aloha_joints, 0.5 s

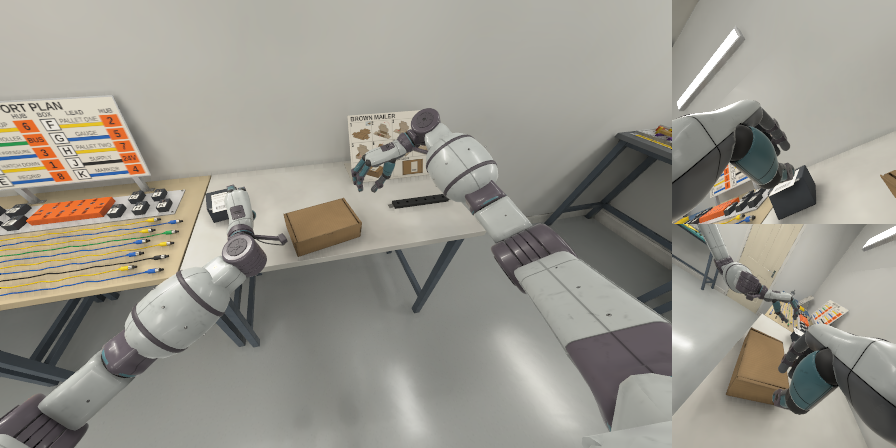R joints 73 32 -34 69 98 -90 -68, 800 -197 1024, -1 26 -97, -2 97 26, 31, tips 22 32 153, 30 84 155, 6 84 155. L joints 44 39 -45 114 -42 -68 81, 778 223 1006, 79 22 -57, -54 -20 -82, 25, tips 21 -35 153, 30 -81 155, 6 -81 155. Torso joints 509. Base. Head -7 45. Camera 176 -10 1482, 70 -9 -71, -12 -99 0
[0.766, 0.674, -0.778, 1.986, -0.735, -1.181, 1.411, 0.21, 0.021, -0.035, 0.153, 0.030, -0.081, 0.155, 0.006, -0.081, 0.155, 1.283, 0.562, -0.588, 1.199, 1.710, -1.572, -1.188, 0.26, 0.022, 0.032, 0.153, 0.030, 0.084, 0.155, 0.006, 0.084, 0.155, 0.509, 0.000, 0.000, 0.000, -0.121, 0.786]

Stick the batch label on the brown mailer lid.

[0.711, 0.746, -0.748, 1.794, -0.923, -0.998, 1.664, 0.21, 0.021, -0.036, 0.153, 0.030, -0.081, 0.155, 0.006, -0.080, 0.155, 1.283, 0.562, -0.588, 1.196, 1.710, -1.571, -1.190, 0.27, 0.022, 0.032, 0.154, 0.030, 0.084, 0.155, 0.006, 0.084, 0.155, 0.509, 0.000, 0.000, 0.000, -0.120, 0.786]
